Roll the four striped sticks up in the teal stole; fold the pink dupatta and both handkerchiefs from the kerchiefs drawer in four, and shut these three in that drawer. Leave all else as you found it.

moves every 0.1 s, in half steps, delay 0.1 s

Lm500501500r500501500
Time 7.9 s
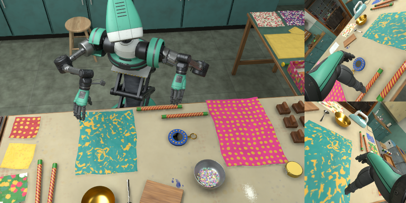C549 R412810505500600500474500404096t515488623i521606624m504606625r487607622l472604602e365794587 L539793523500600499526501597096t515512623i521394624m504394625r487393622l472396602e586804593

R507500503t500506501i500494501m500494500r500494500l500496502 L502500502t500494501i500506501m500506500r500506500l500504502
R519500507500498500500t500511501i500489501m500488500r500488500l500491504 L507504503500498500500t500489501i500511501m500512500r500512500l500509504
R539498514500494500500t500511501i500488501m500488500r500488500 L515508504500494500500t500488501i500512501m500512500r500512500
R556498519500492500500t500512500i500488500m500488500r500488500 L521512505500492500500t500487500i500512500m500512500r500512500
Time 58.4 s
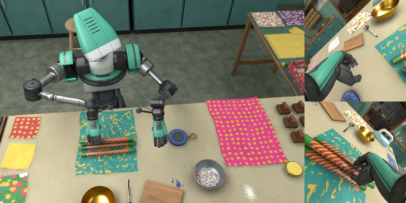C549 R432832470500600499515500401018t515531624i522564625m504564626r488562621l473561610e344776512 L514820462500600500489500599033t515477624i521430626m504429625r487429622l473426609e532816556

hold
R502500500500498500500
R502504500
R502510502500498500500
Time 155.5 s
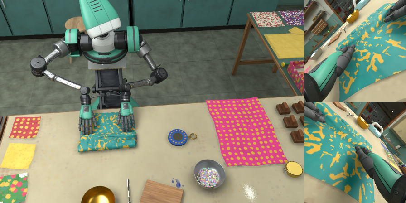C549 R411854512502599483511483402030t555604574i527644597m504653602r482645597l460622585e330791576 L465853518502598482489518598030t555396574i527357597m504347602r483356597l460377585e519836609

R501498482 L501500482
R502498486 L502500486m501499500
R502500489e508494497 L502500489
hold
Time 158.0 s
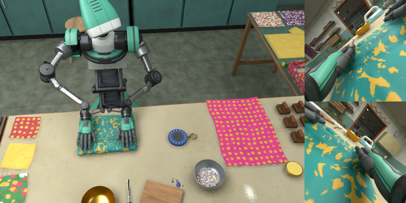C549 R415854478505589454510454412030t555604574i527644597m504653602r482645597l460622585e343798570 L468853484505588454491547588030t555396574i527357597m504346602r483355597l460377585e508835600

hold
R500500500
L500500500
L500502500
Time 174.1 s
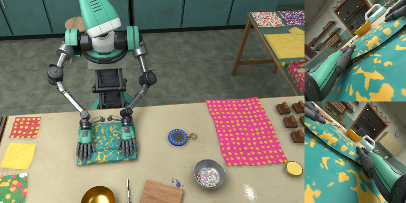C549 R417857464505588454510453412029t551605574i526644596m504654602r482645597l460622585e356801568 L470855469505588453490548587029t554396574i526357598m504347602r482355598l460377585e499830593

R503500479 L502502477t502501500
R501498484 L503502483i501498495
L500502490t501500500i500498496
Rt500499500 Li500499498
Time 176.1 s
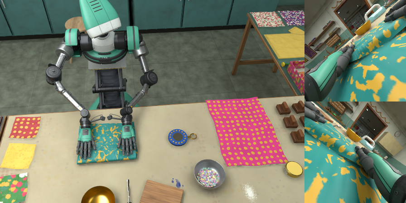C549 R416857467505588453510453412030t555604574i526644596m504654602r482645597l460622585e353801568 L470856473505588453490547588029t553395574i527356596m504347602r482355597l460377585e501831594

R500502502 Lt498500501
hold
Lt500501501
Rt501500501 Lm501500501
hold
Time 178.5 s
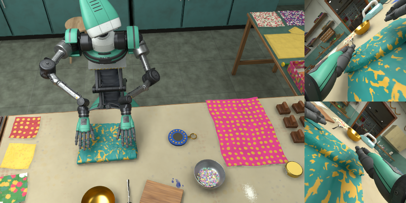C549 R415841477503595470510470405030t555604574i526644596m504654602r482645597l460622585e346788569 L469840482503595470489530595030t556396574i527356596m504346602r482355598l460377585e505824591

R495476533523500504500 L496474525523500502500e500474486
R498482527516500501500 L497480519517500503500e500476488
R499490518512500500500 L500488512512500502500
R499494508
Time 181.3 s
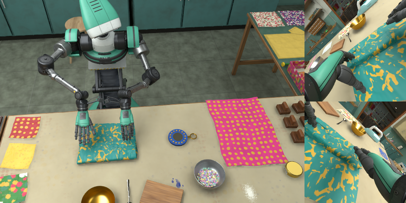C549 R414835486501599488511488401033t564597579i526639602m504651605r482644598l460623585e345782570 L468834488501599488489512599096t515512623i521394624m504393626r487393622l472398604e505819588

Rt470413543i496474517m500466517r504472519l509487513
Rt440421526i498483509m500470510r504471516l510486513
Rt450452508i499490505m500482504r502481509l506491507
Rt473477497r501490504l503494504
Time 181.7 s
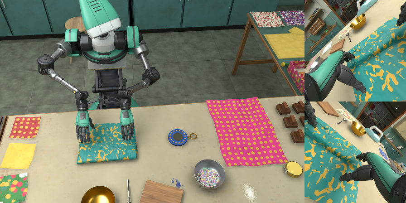C549 R414835486501599488511488401094t532501626i522610622m504611625r487612620l470609599e345782570 L468834488501599488489512599096t515512623i521394624m504393626r487393622l472398604e505819588

Rt490492497l501497502
hold
Rl501502499
hold
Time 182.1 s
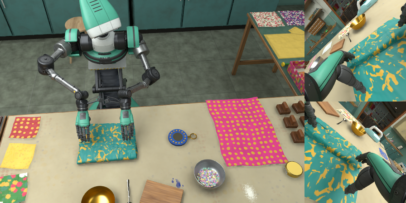C549 R414835486501599488511488401096t515488623i521606624m504606626r487607622l472602604e345782570 L468834488501599488489512599096t515512623i521394624m504393626r487393622l472398604e505819588

hold
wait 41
R500500500t500511502i500491502m500495500r500495500l500497502 Lt500493502i500510502m500506500r500505500l500505503
R500502500t500517502i500485502m500490500r500490500l500492504 L500502502t500488502i500515502m500511500r500511500l500510505
R500504500t500516501i500486500m499489499r500489500l500491505 L500504502t500486501i500514501m500511500r500512500l500511505
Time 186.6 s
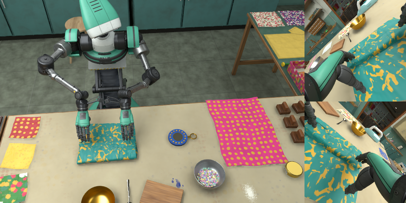C549 R414835485501599488511488401096t515491623i521604625m505605626r488605622l472604603e345782570 L468834488501599488489512599096t515511623i521397625m504395626r487394622l473400605e505819588

R500504500t500512500i500490500m499489500r500489500l500492504 L500504500i500510500m500511500r500512500l500511502
R500504500t500511500i500490500m500488500r500489500l500493503 L500504500i500510500m500512500r500512500l500510501
Rt500507500i500495500m500488500r500489500l501491502 Li500510500m500512500r500512500l500504500
R498504502t500505500i500496500m500490500r500490500l501489501 L500504502t500498498i500503500m500510500r500505500l500502500
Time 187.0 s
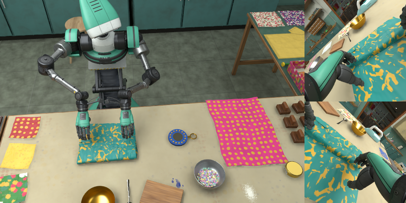C549 R414836485501599488511488401064t515510624i521586626m504590625r488590622l472593608e345782570 L468835489501599488489512599068t515495626i521414626m504410626r487411622l473416609e505819589

R498504502i500496500m500495500r500495500l500495500 L500504500t500492500i500503500m500505500r500505500
R500506500t500502500i500498500m500501500r500497500l500497500 L500504500t499500500m500501500
R500506500t501511499i500494500m500499500 L500504500t500493500i500507499m500503499
R500506500t500501500i500499500 L500506500t500499500i500501500m500501500
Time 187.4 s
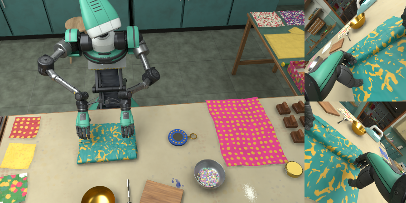C549 R414837485501599488511488401052t515514624i521581626m504581625r488581622l473583609e345782570 L468836489501599488489512599057t515491625i521420626m504419626r487419622l473418609e505820589

R500506502t500497500i500499500 L500506502t500496500i500499500
R500506502 L500506502t500497500i500499500m500501500
R500508500 L500508500t501487498i500506499m500504499
R500508500 L500510500t500499500i500499500m499500500
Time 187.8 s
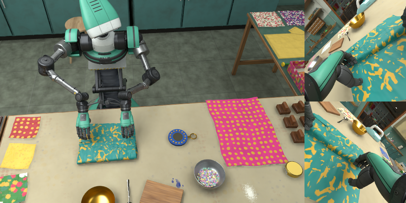C549 R414839486501599488511488401049t515515624i521579626m504580625r488580622l473582609e345783570 L468838489501599488489512599052t515488625i521422626m504421625r487420622l473418609e505820589

R500508500 L500510500t500501500
R500508500 L500508502
R500510500 L500510502m500499500
R500510502 L500510500
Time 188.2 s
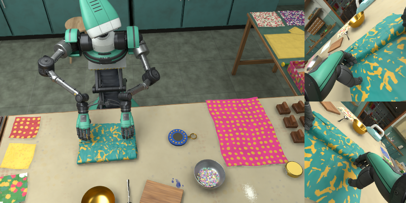C549 R414841485501599488511488401050t515515624i521579626m504580625r488580622l473582609e345784570 L468840489501599488489512599049t515485624i521421626m504421625r487420622l473418609e505821590

R500508502 L500508500
R500504500
hold
hold
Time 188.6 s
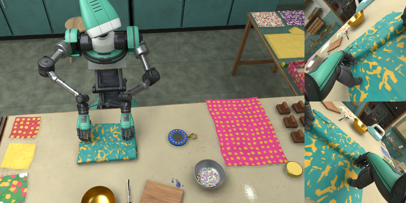C549 R414843485501599488511488401050t515515624i521579626m504580625r488580622l473582609e345785570 L468842489501599488489512599050t515485624i521421626m504420625r487420622l473418609e505822590

R500504502 L500504500
R500508502 L500508500
R500508500 L500510500
R500506500 L500508502
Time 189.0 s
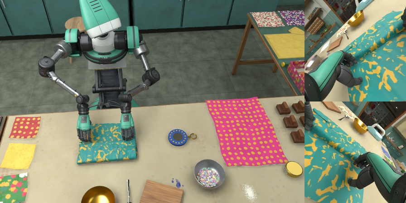C549 R414844486501599488511488401050t515515624i521579626m504580625r488580622l473582609e345786570 L468843488501599488489512599050t515485624i521421626m504420625r487420622l473418609e505822590

R498504500
hold
hold
R499504496t500496500i500503500m500502500r500502500l500502500 L499506496t500504500i500497500m500498500r500498500l500498500
R501504494t499489500i500508500m500508500r500508500l500508500 L501506494502500500500t500511500i500492500m500492500r500492500l500492500
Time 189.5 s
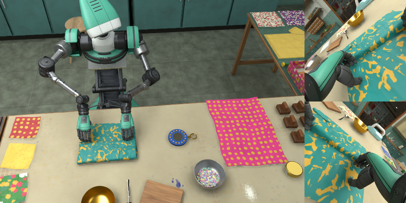C549 R414844486501599488511488401049t515515624i521579626m504580625r488580622l473582609e345786570 L468843489501599488489512599049t515485624i521421626m504420625r487420622l473418609e505823590

R501504492502500500500t499482500i500513500m500513500r500513500l500509499 L501506494t500518500i500487500m500487500r500487500l500488498
R501504492t500475499i500516500m500516500r500516499l500510497 L501506492502500500500t500525499i500484500m500484500r500485500l500487496
R501506494502500500500t500474496i500512500m500515500r500513499l500512495 L501508494t501524497i500488500m500485500r500488500l500489495
R501508494502500502500t501480494r500509500l500508497 L499510494502500500500t501522494r500491500
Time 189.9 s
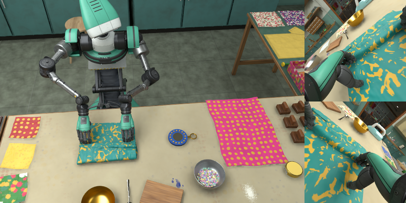C549 R414844484501599489511489401078t515500625i521593626m504593626r488594622l473593608e347786569 L468843487501599489489511599077t515499625i521407626m504407626r487407622l472406607e504822589

R501506494i500504499l499507497 L501508494i500496500m501493500
R501504494t501494497m500503499r500502500 L501506494t501508496m501496499
R501500494502500500500t501499499 L501504494502500500500t500502498m500497499
R501500494t501504501 L499502494t500498500
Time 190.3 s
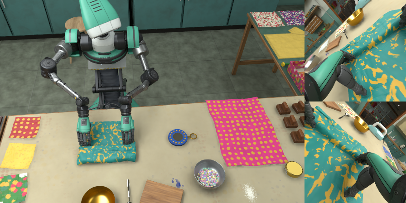C549 R414845483501600490511490401096t515482620i521601625m504602625r488603622l472601604e348787569 L468844486501600490489510599096t516518620i521398626m504397625r487398622l472399604e502821588

R501500492t501508504m500502500 L499500494t501495502
R501500494502500500500t500509504 L501500494500500500500t502493503
R501500494t499508503 L501500492t502491504
R501502492t499507502m501501500 L501500492502500500500t502490503
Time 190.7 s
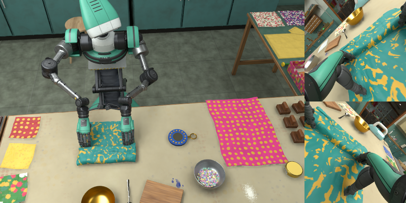C549 R415845482501600492511492401096t516486622i521602625m504603625r487603622l472601604e350787568 L468844485501600492489508599096t516515621i521398626m504396625r487398622l472399604e501820587

R500502490500500500500t499506501 L501502492t502490503m500500501
R501502492502500500500t499505501 L501504492
Rm500500501 L501504494500500500500t501495501
R499502496 Lt501497500m501500500
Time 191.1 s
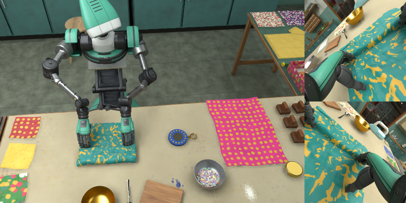C549 R415845480501600494511494401095t515492624i521602625m505603625r487603622l472601604e352788568 L468844483501600493489507599095t518508624i521398626m504397626r487398622l472399604e499818586

hold
Rt500503500m500500499
Rm499500499 Lt500498500m500500499
hold
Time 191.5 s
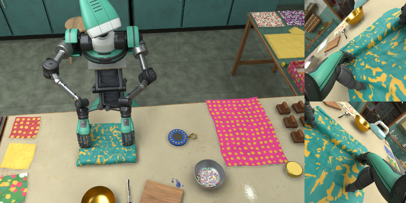C549 R415845480501600494511494401093t515494624i521602625m505602625r487603622l472601604e352788568 L468844483501600493489507599093t519506624i521398626m505398626r487398622l472399604e499818586

Rt501502501
Rt501501501
Rt501501500
Lt499499500
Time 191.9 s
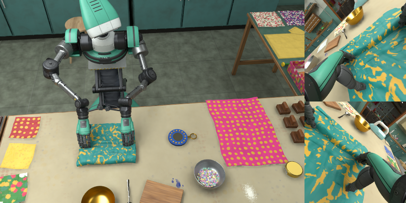C549 R415845480501600494511494401092t515495624i521602625m504602625r487603622l472601604e352788568 L468844483501600493489507599092t518505624i521398626m504398625r487398622l472399604e499818586

hold
Rt501501500
Lm499500501
Lt499499500
Rm501501500 Lm499499500
Lm500499500
Lt499499500
Lt498499500
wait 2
Rm500501500
hold
Rm499501500 Lm501499499
hold
Lt498499500
hold
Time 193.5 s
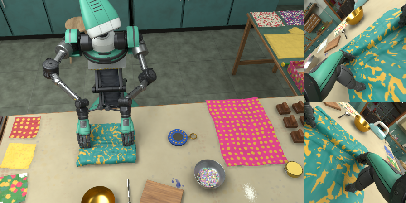C549 R415845480501600494511494401092t515495624i521602625m504603625r487603622l472601604e352788568 L468844483501600493489507599092t516505623i521398626m504398625r487398622l472399604e499818586

Lm500499500
hold
hold
Rt501501500
Rm501500500
hold
Lm499499500
hold
hold
Rm499500500
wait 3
Lm501500501
hold
hold
Lm500499500
hold
hold
Lm500499499
Rt499500500
Rm501501499
hold
R500498502 L500500502
R499492504m500501500e494488503 L501494506
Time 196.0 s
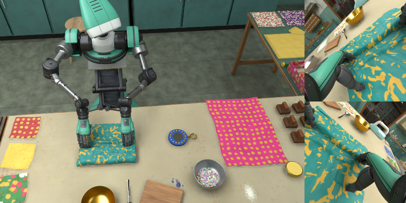C549 R415845480501600494511494401092t516495624i521602625m504602625r487603622l472601604e352788568 L468844483501600493489507599092t516505623i521398626m504398625r487398622l472399604e499818586

R499482506496500501500 L501484506496500501500
R499474508492500499500t500497501m500499501 L499474506494500499500t499501501
R499470506490500500500t500496501 L499470506489500498500t500503501m500501500
R500468500486500498500 L500468502484500499500t500504501
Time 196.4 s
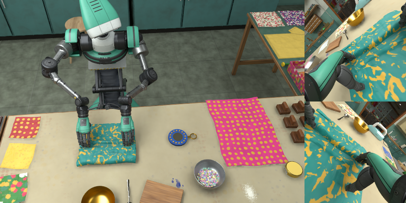C549 R415842481501600491511491401093t515494624i521602625m504603625r487603622l472601604e350785568 L468841484501600491489509599092t515505624i521398626m504397625r487398622l472399604e501818587

R501474494483500497500 L501474494482500499500
R502480486481500497500 L502480486484500499500
R501488484486500498500 L503488483486500498500
R502494486490500500500 L502494486489500498500
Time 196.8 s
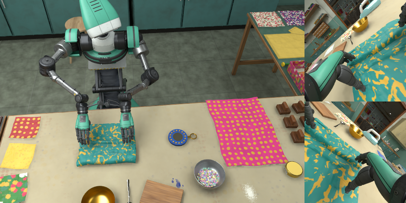C549 R415836479503598479510479403096t515491624i521602625m504602625r487603622l472601604e347784569 L469835482502598479489521597096t515509624i521398626m504398625r487398622l472399604e503819588

L501498492494500499500
hold
hold
hold
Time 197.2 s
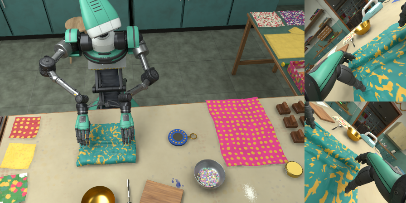C549 R415835477503597474510474404095t515492624i521602625m504602625r487603622l472601604e347784569 L469834480503596474489526596096t515509624i521398626m504398625r487398622l472399604e503820588

R500500500 Lt502499501i500498499
Lt527482502i500491496m500493500r500497499
Lt553454491i503474487m500479497r499488496l498496498
Lt554427472i504468480m500461486r497475490l495492495
Lt523416455i504473480m500465484r496467482l490483486
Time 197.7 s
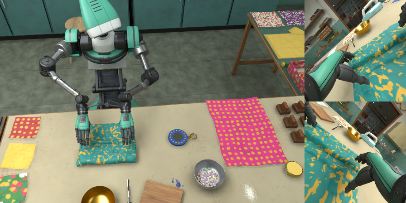C549 R415835477503597475510474404095t515492624i521602625m504602625r487603622l472601604e347784569 L469834480503596474489526596088t545490625i522386621m504388625r487393621l472398604e503820588

Lt489433460i502486487m500478487r496472480l490482484
Li501492492m500488489
Li501496495m500493492l497495494
Lt491495498r500498498l499498497
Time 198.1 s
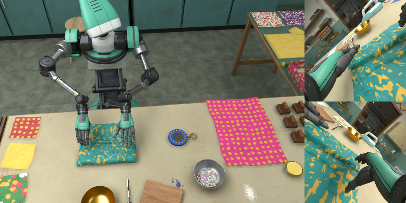C549 R415835477503597475510474404095t515492624i521602625m504602625r487603622l472601604e347784569 L469834480503596474489526596030t564401577i526361602m504351607r482357599l461380589e503820588

Rt502500501i500502500 Li501497496l500501500
Rt527515502i501512496m500507499r500502500 Lt497498499l499497496
Rt553546491i502523488m500523496r499511497l498504498 Li500497496l499496495
Rt554574472i504530481m500533491r498520493l494510493 Li500497496
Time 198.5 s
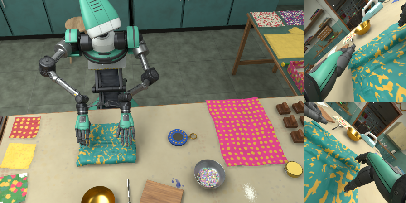C549 R415835477503597475510474404095t523495625i522607624m504604625r487603622l472601604e347784569 L469834480503596474489526596028t555396575i526360601m504347602r482355597l461381590e503820588

Rt522586455i504527479m500537482r496530484l491516488 Lt501500500
Rt490567460i503517485m500527482r496530479l491516486
hold
Rt485513493i501504495m500506494 Lt499500500
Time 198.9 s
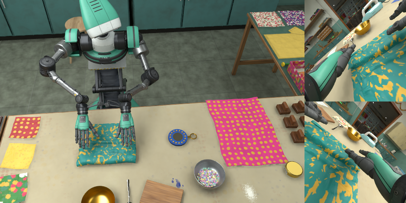C549 R415835477503597475510474404039t573589582i526638604m504648608r484636606l463616593e347784569 L469834480503596474489526596028t557396574i526360601m504347602r482355597l461379588e503820588

Rt491505498m500502497l499500499
R500500498498500500500t495503498l500500499 L500500498t499500500
R501504492496500499500i501505494l499502497 L501504492496500501500t499499500
R503512481494500499500 L501510484492500499500t498499500
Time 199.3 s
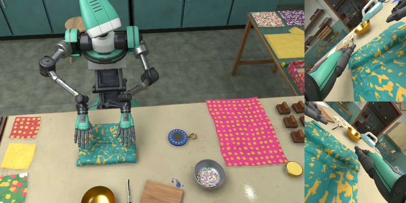C549 R415835477503597474510474404028t556603575i526639603m504653602r483645598l461620589e347784569 L469834480503596474489526596028t557397574i526360601m504347602r482355597l461379588e503820588

R504518471490500500500i500504495 L504520473489500498500t499500500
R505524467486500498500i500503496l500501499 L503528467488500498500
R505532465483500497500e519522495 L503534467486500498500t501500500
R505538465486500498500 L503538469484502499500
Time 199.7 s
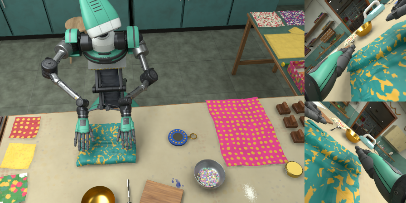C549 R416839471503594467510467406028t556604574i526641601m504653602r483645598l460622586e350788568 L470838474504594467489533594028t555396574i526360601m504347602r482355597l461379588e501821588

R504540471486500498500 L504542475486500498500
R502544477486500498500 L503546481488500498500
R501546484488500498500 L500544486488500500500t501500500
R501542492492500499500 L500540490490500500500l500501501
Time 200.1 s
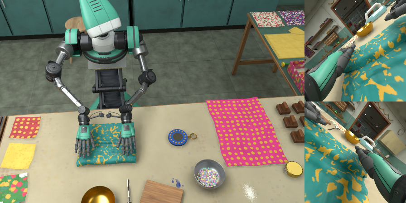C549 R416848464505590458510457410028t556604574i526641601m504653602r483645598l460623585e355794567 L470847468505590458490543590028t556396574i526360601m504347602r482355597l461379588e498824589

R501530496494500499500 L501532496t499500500l500498497
R500518498 L500518500
R500508500 L500508500498500500500
hold
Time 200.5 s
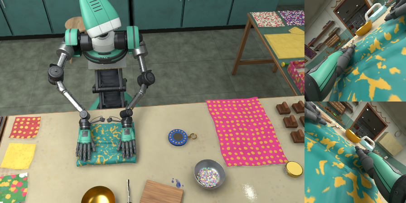C549 R416855462505588453510453412028t556604574i526641601m504653602r483645598l460623585e357800567 L470854466505588454491547588028t555396574i526359601m504347602r482355597l461380589e497827590

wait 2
Ll499498497
R500500500
R500504500 L500504502
R500508502 L500508502
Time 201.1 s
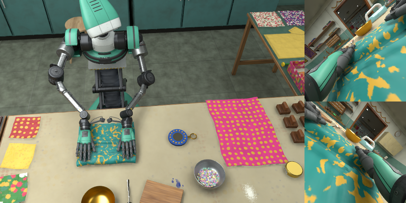C549 R416855462505588453510453412028t556604574i526641601m504653602r483645598l460623585e357800567 L470854466505588453491547588028t555396574i526359601m504347602r482355597l461380588e496827590

R500510502 L500510500e504500497
R500510500e504500499 L500510500i501496495e504498497
Ri500500499 L500508500i501497495
Ri500500499
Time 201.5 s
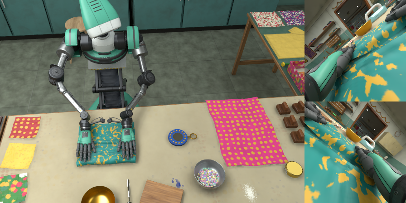C549 R417857463505588453510453412029t556604574i526643598m504653602r483645598l460623585e357801567 L470856466505588452490548587029t555396574i526357598m504347602r482355597l461380588e497828590

Ri501500498
Ri501500498
Ri501501497
Ri501501496
R498502502i501501495 L500506502t501501501i501498496
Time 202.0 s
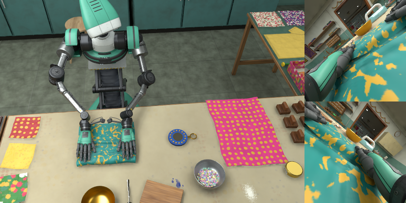C549 R417857462505588453509453412029t556604574i526643598m504653602r483645598l460623585e357801567 L470856466505588452490548587029t555396574i527356597m504347601r482355597l461380588e497828590

R499502506t500500501i501502495 L501506506i501498496
R498502512i500500501 L500506514t501501502i501498495
R497502519 L499506520i500497495
R496502523 L498506525i500497493
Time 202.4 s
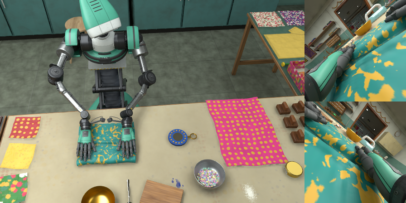C549 R416857465505588453510453412030t556604574i527644595m504653602r483645597l460623585e356801567 L470856468504588452490548587029t556396574i527356597m504347601r482355597l461379588e498829591

R496502525t500499501 L496506525i500496492
R496502525 L498506527i500500499
R496502525 L498506527t502502502i500502504
R496502525 L498504525i500504507l500498497
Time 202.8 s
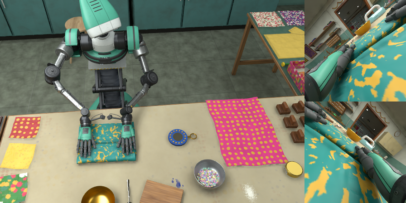C549 R416857470505588453509453412030t555604574i527643596m504654602r483645597l460623585e351800568 L469856474505588452490548587031t555396574i527353591m504347601r482355597l460379588e502832595

R498502525t500500501 L498504527i500503504l500498496
R496502525e484492503 L496504527l500500499
R496502525 L496506527l500500498
R496502525 L496504525t500500501l500497495
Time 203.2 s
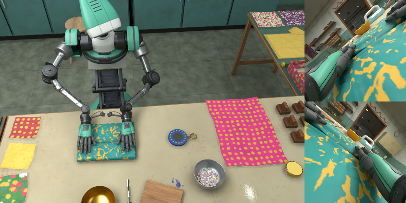C549 R415858476505588453509453412030t556604575i527643597m504654601r483645597l460623585e347800569 L469856479505588452490548587030t557397575i527357596m504347601r482355597l460379588e505834598

R498500525t501500500m500499502 L498502525t499499499l500496493
R496500525 L498502527i500501502m500500502l500497494
R496500525t499500499m500499501 L496502527t498499499l500501500
R496500525t497501500 L496502527t501500499i500502502r500501502l500501500
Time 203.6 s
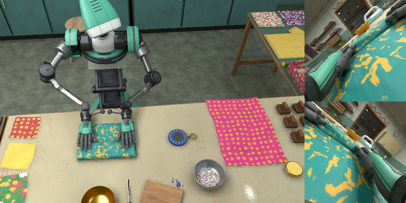C549 R414857481505588453510453412031t557603575i527644596m504653602r483645597l460623585e343799571 L468856485505588452491548587031t556396575i527355596m504346601r482355596l460377585e508837601

R498502525t495502500i500499502 L498502527t500500499m501502502e516502512
R498502527t494503500i500500501 L498502527i500502502m501502502
R496502527t499501500 L498502527m501503503
R496502525e488494504 L496502525
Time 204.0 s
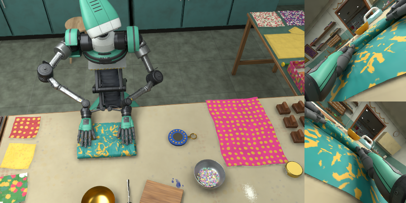C549 R414857487505588453510453413030t553605574i527644596m504655600r483645597l460623585e339799572 L468856490505588452491548587030t555396574i527356597m505345600r483355598l460378585e511838605

R498502525t499500500i500500499e490492504 L496502525m500503503r500500499
R498500525t502499500i500500499 L498502525m500502502
R496500525i500498501 L498502525r500501500
R496500525i500498502 L496502525r500501501
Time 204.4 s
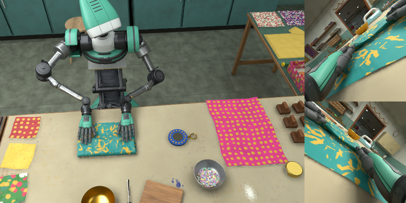C549 R413857492505588453510453412030t554605574i527645595m504653602r483645597l460623585e336798573 L467856496505588452491548587029t555396574i527356596m505348603r483355596l460378585e513839608

R496500525 L496502527i500502503
R498502525 L496502527m500501501
R498502523i500499502 L498504525i500503503
R497502519r500499502 L499504518i500502502
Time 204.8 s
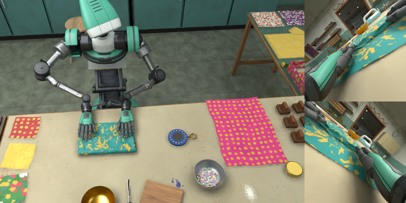C549 R413857498505588453510452413030t555604574i527644596m504654602r483646597l460623585e333799575 L466856502505588452491548587030t555396574i527357597m504346601r483355597l460378585e515840611

R498502514i500499502 L498502512m500502503
Ri500499500r500499501 L497500509
R500500502i500500499r500499500 Li500499499m500503504
Ri500501499 Li500499498m500504505
